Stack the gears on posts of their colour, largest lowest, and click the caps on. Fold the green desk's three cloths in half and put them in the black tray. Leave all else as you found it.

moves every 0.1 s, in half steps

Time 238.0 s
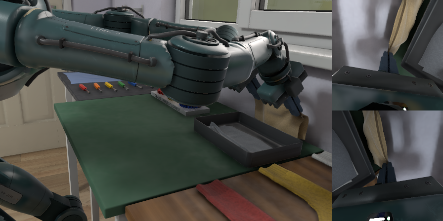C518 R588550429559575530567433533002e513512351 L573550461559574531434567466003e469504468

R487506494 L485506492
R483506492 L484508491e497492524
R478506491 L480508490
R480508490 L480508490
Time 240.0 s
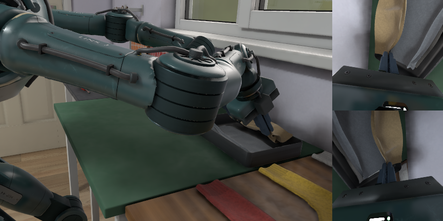C518 R567560419552581527572441537002e509516336 L552561451552581526427558463003e466505484

R481510488496500507500 L481510491497500506500
R482510490496500507500 L481512491497500506500
R483512492496500507500e498496496 L484512491496500507500
R484516494497500506500e498496496 L485514492496500507500
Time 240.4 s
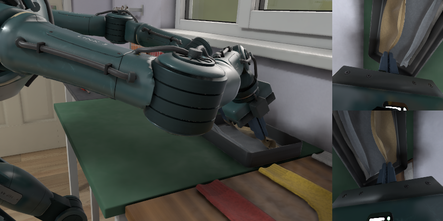C518 R563562417548584525575446539002e509516334 L548563449548584524425554462003e466506484

R485516492497500506500 L487516494497500506500
R488516492497500506500 L488518495497500506500
R493514496497500503500 L491516495
R494512497499500501500 L494512497
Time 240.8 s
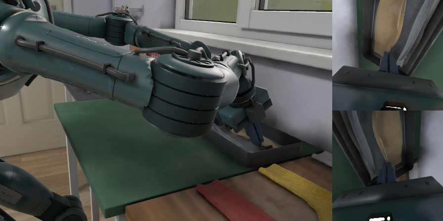C518 R561566416545586523577449540002e508516334 L546567448545586523423551461003e466508484

R496508499499500501500 L496508499499500501500
hold
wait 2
R499500499
R496500499 L499500499
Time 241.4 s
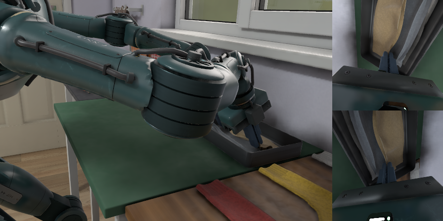C518 R560567416544587523577450540002e508516334 L546568448545587522423550461003e466508484

R493500496 L497500497
R493502496 L497500497501498501500
R493502496
L499500499
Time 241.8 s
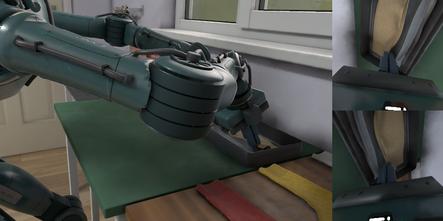C518 R559567415545587523577450540002e508517333 L545568447544587523423550460003e466508484

R497500497
L499500499
hold
hold
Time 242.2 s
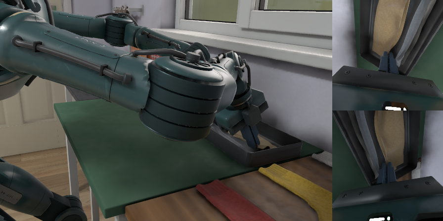C518 R559567415545587523577450540002e508516332 L545568447544587523423550460003e466508484

R503496503500500500518 L503496503500500500517
R507494504 L506494503
R507492504 L506492503
R504492501 L504494501
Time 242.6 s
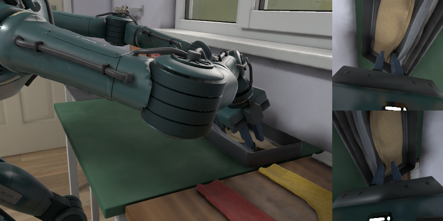C518 R560566415544587523577450540020e508516333 L546566447544587523423550460020e466508484

R501494501 L503496503
L501498501
hold
hold
R499496499 L499496499
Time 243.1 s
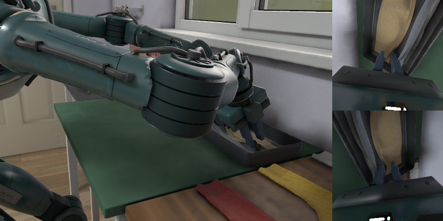C518 R560565415545587523577450540020e508516333 L546566448544587523423550460020e466507484

R497492497500500503500 L497492497
R496486496499500504500 L493486496499500501500
R493480496499500504500 L490482496496502504503
R488474495497500506500 L490476496496502507500
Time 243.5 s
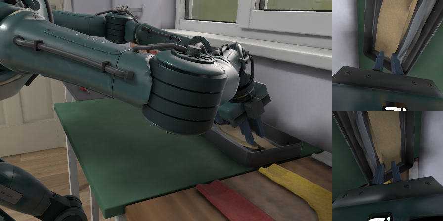C518 R559562415543588522578452540020e508515333 L545563447543588522422548460023e466506485

R487472494495500509503 L488472495496500507500
R490470493495500509500 L490470493496500507500
R491470495495500509500 L488470495495500509500
R493474496495500509500 L490474496496500510500
